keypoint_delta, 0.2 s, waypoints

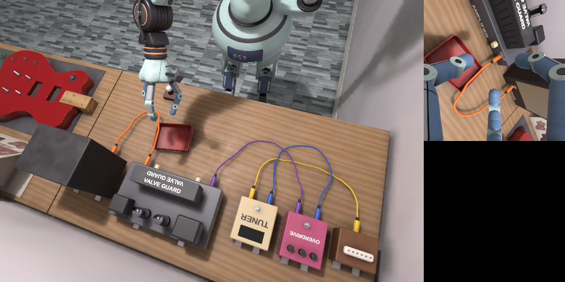R -226 612 338, -12 72 -68, -91 -35 -21, 60, tips 0 -38 146, 33 19 146, -33 19 147. Base. Camera 811, -11 93 36, 99 12 0

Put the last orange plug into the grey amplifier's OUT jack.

done
